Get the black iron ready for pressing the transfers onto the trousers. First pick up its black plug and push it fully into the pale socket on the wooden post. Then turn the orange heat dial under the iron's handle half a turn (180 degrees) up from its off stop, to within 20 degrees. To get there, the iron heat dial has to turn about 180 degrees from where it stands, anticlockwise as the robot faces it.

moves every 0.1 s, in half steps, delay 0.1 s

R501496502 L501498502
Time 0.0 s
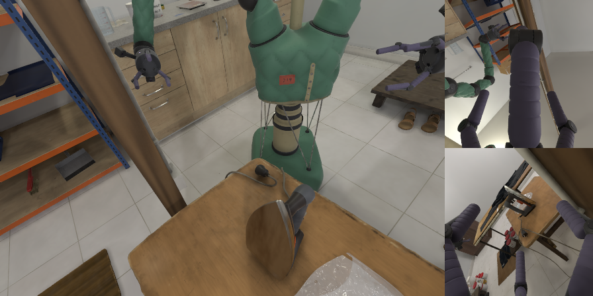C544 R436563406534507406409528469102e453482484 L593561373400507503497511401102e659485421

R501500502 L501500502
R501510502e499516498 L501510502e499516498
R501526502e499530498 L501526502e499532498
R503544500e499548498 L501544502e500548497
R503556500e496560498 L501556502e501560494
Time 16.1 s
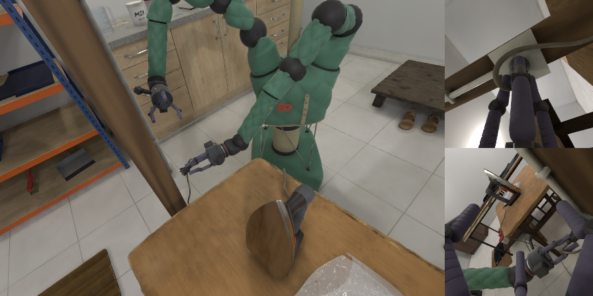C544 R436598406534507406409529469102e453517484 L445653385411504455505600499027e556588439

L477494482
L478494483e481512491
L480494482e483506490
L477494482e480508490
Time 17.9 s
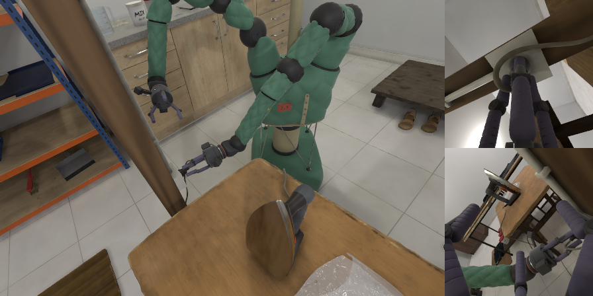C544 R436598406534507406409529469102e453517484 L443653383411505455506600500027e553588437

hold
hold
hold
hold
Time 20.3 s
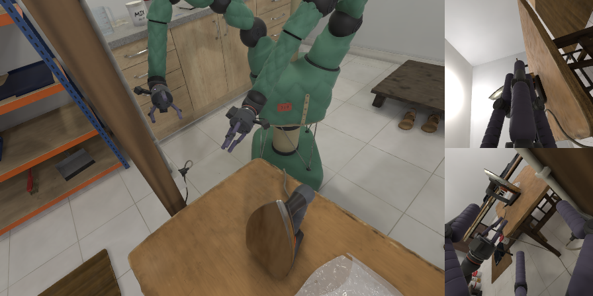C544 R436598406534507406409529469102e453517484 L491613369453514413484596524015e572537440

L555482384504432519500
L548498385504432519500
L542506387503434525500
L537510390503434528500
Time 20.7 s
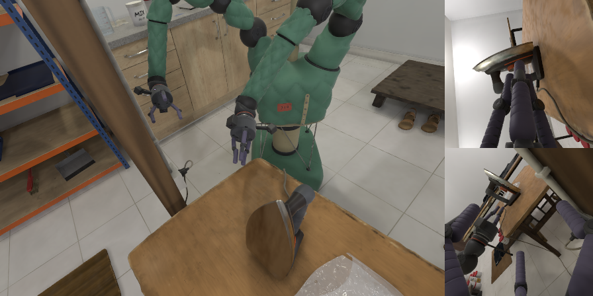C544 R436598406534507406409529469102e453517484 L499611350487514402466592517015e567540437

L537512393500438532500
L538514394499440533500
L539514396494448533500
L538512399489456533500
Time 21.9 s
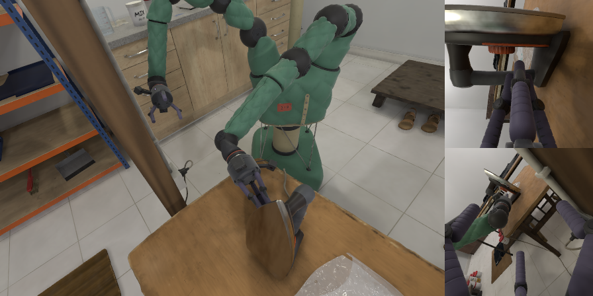C544 R436598406534507406409529469102e453517484 L511615316537512408435574483015e553575423

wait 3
L503496505
hold
L503496505
hold
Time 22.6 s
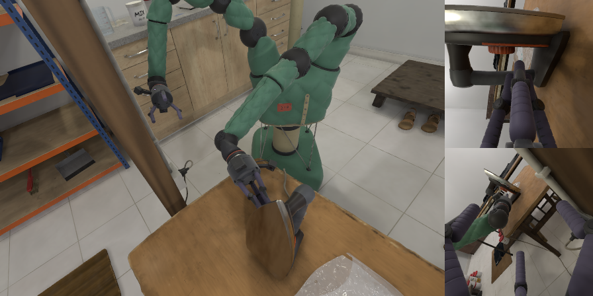C544 R436598406534507406409529469102e453517484 L511615316537511408435574483015e553575423

hold
L509500491
L515506480500502500500
L523510467
L525512460e508522477
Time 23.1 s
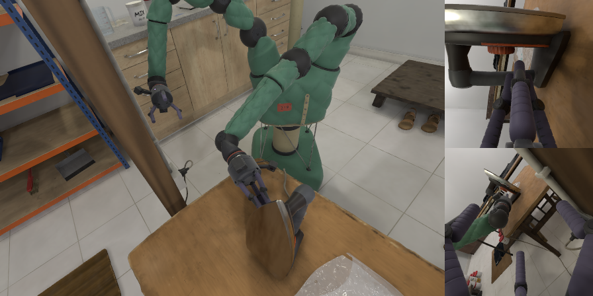C544 R436598406534507406409529469102e453517484 L512616315537511408435574483015e553576422

L527508456498502501500e510516473
L529506457
L528500463
L527496469
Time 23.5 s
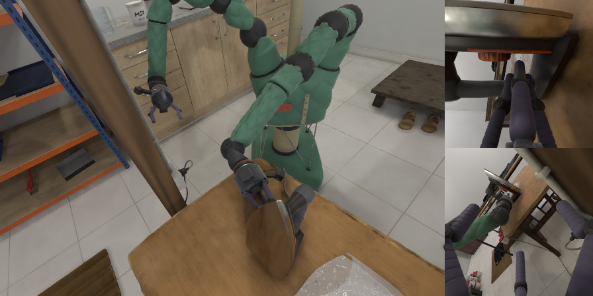C544 R436598406534507406409529469102e453517484 L516618307536511407435574484015e555578418

L518490480
L513488491
L504488499
L500490507
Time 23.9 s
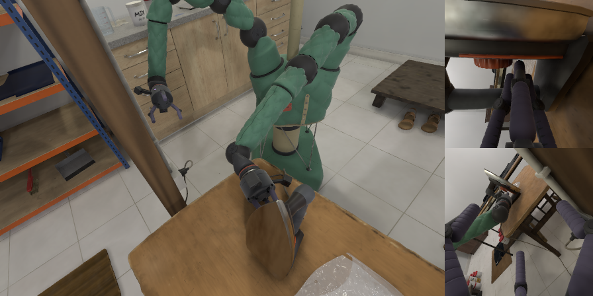C544 R436598406534507406409529469102e453517484 L519618303536511407435574484015e557579416

L495492511
L493488515
L493486517
L494482516
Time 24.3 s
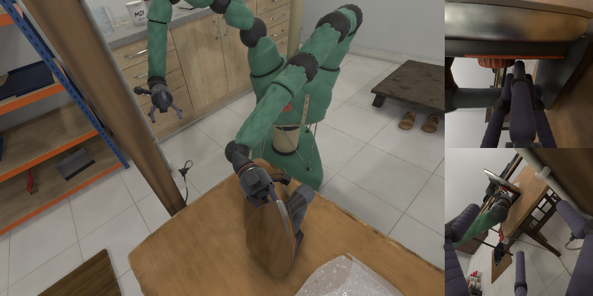C544 R436598406534507406409529469102e453517484 L518617304535511407435574484015e556578416

L496480515
L498476514
L499476513
L501472509
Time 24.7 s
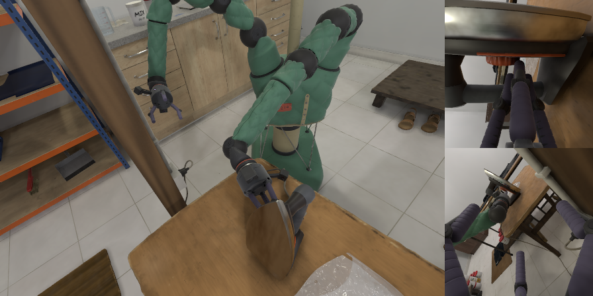C544 R436598406534507406409529469102e453517484 L517615306535511407435574484015e556574417

L505472504500500500500
L508472501
L510472500
L510470497
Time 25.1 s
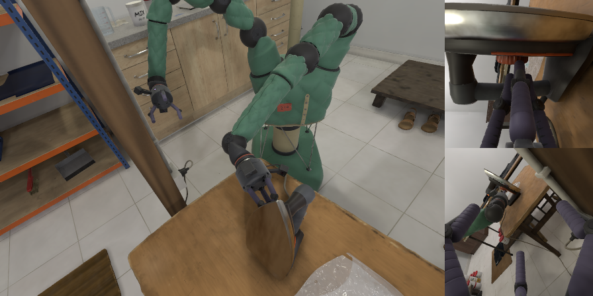C544 R436598406534507406409529469102e453517484 L517611307535511407435574484015e557570417

L510474497
L512474496
L514476495
L516476491
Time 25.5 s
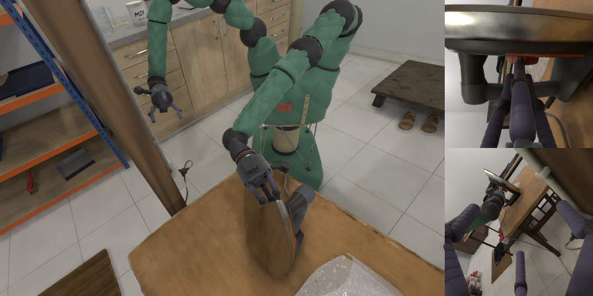C544 R436598406534507406409529469102e453517484 L518607307535511407435574485015e558566417

L518480487
L518484487
L515490490
hold
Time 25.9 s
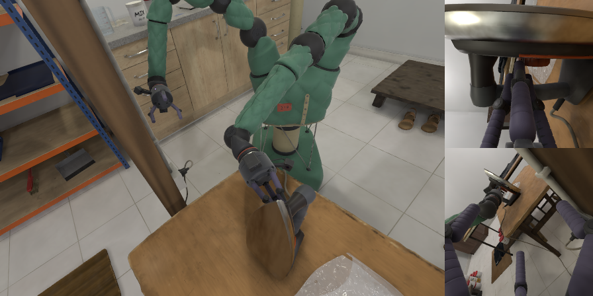C544 R436598406534507406409529469102e453517484 L520603306535511407435574484015e559563416

hold
hold
hold
L501498502
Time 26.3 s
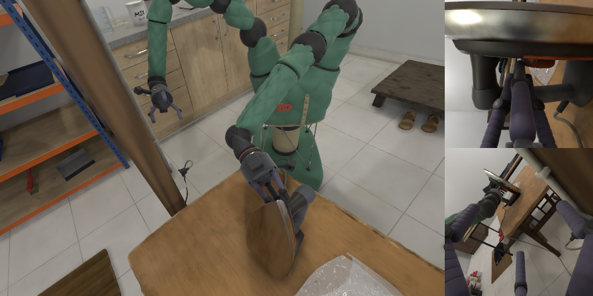C544 R436598406534507406409529469102e453517484 L521603305535511407435574484015e560563416

L501494504
L494496512
L487500516
L484508516
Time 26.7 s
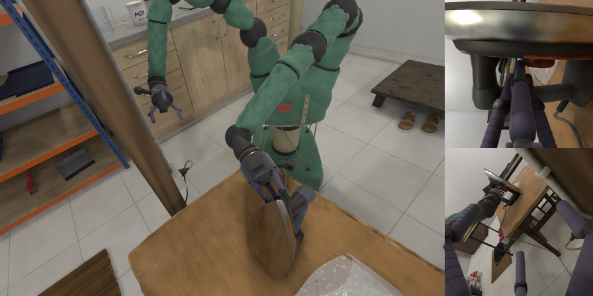C544 R436598406534507406409529469102e453517484 L520603305535511407435574484015e559562416

L487518512
L496518505
L503510498
L507500495
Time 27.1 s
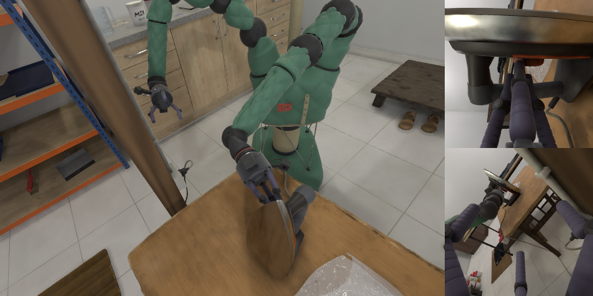C544 R436598406534507406409529469102e453517484 L518606307535511407435574484015e558565417

L508496497
L509492496
L513488493
L513484491
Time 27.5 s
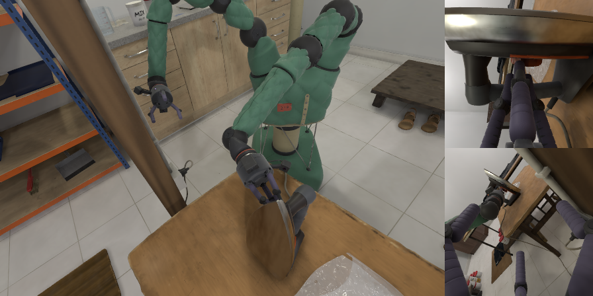C544 R436598406534507406409529469102e453517484 L518606307535511407435574484015e558565417

L515486490
L515488490
L515490490
L511494492
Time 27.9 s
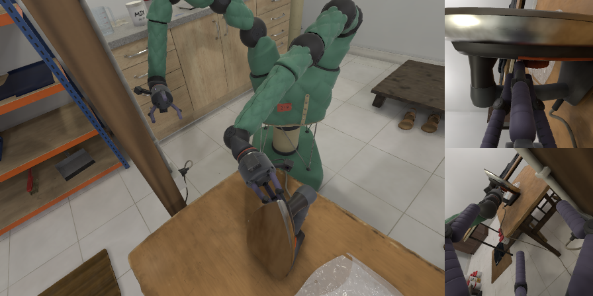C544 R436598406534507406409529469102e453517484 L519604305535511407435574484014e559563416

hold
hold
hold
L503502500
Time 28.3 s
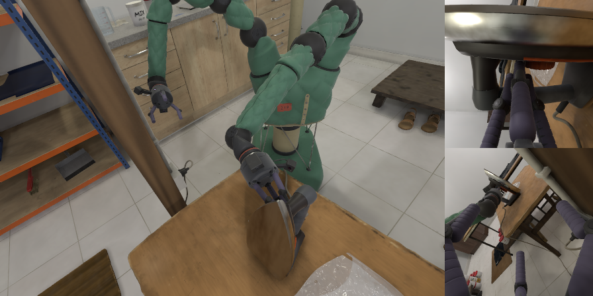C544 R436598406534507406409529469102e453517484 L521603304535511407435574484014e559563415

hold
L503500500
L502496503
L498496511
L489496525
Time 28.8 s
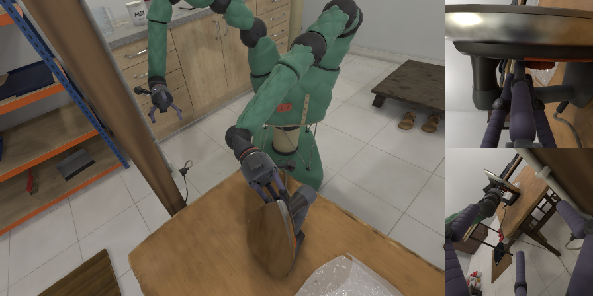C544 R436598406534507406409529469102e453517484 L521603304535511407435574484015e560563415

L479498542
L472496557e483494527
L468498569
L462496581
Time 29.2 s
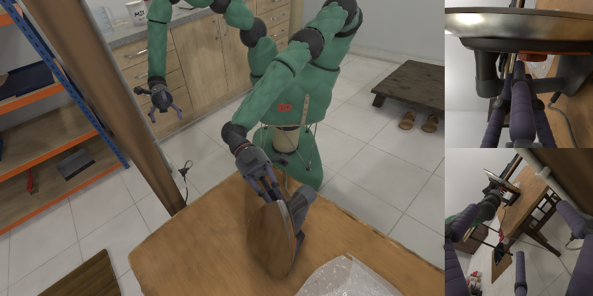C544 R436598406534507406409529469102e453517484 L517603311535511407435574484015e558561418

L465490589507500503540
L472480589517500507540
L485466582530500511540
L496458574538498515540
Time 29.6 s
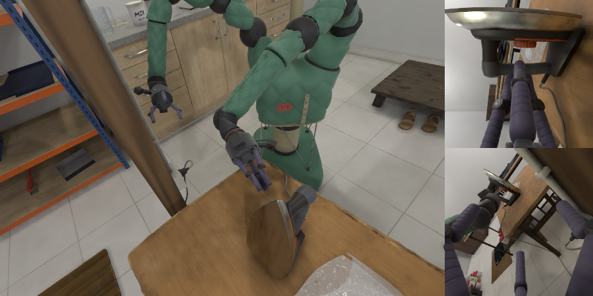C544 R436598406534507406409529469102e453517484 L511602325534517408433573488019e556554424

L502454568543498516540
L505454565544498517540
L505454563544500517540
L504456561540500515540
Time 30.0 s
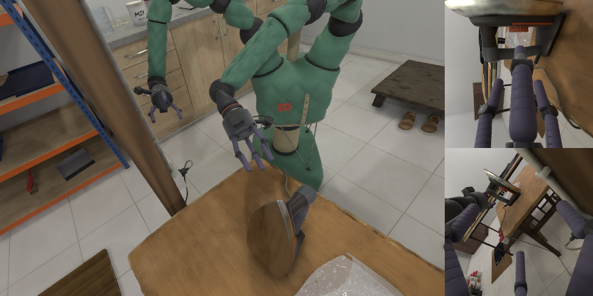C544 R436598406534507406409529469102e453517484 L511595336532540414427568504055e559536429

L506460553534500513540
L504466544524500510529
L503474532516500506500
L504484519
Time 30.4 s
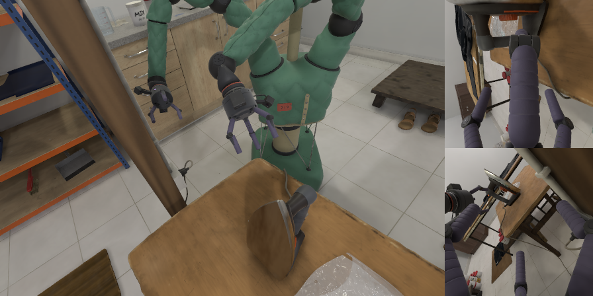C544 R436598406534507406409529469102e453517484 L511589345529557423423561516095e564523433

hold
hold
hold
hold
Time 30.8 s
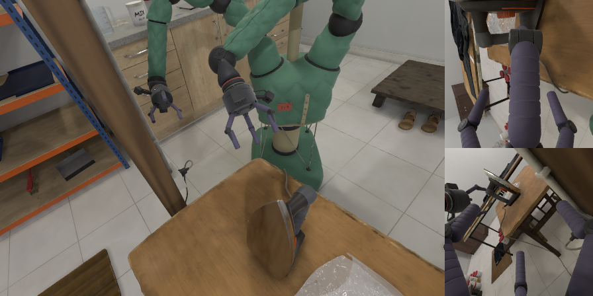C544 R436598406534507406409529469102e453517484 L511588346528559424422560518102e565521434

L501496502
hold
hold
hold
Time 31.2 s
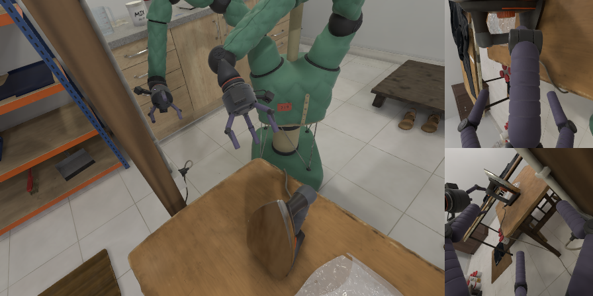C544 R436598406534507406409529469102e453517484 L511588346528559424422560518102e565521434

hold
hold
hold
hold
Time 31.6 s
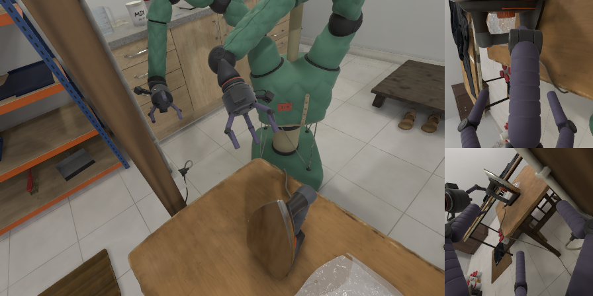C544 R436598406534507406409529469102e453517484 L511588346528559424422560518102e565521434

done
